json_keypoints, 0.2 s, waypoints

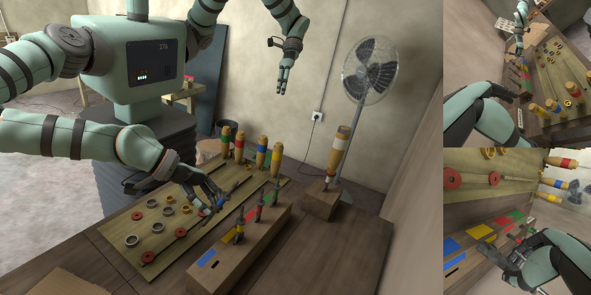R 526 -198 136, 85 -8 -52, -4 98 -22, 13, tips 13 25 104, 20 52 106, 6 51 105. L 411 267 278, 0 0 -100, -42 91 0, 81, tips 13 10 103, 20 -89 104, 5 -89 105. Base. Camera 771 -494 491, -54 69 -48, 77 64 5
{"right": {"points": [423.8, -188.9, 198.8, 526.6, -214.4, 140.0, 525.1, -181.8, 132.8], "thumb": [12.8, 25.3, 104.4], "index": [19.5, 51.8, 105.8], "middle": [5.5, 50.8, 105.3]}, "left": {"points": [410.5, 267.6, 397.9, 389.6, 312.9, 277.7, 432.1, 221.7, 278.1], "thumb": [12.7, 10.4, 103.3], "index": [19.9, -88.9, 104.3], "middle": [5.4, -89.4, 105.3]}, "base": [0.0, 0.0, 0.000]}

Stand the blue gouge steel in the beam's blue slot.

{"right": {"points": [442.5, -211.7, 174.5, 555.5, -229.8, 136.9, 555.2, -210.4, 132.1], "thumb": [14.6, 41.8, 99.3], "index": [18.5, 42.6, 102.5], "middle": [4.8, 43.8, 101.8]}, "left": {"points": [410.6, 267.6, 397.9, 389.7, 312.8, 277.7, 432.2, 221.6, 278.1], "thumb": [12.7, 10.2, 103.3], "index": [20.0, -88.9, 104.3], "middle": [5.4, -89.5, 105.3]}}
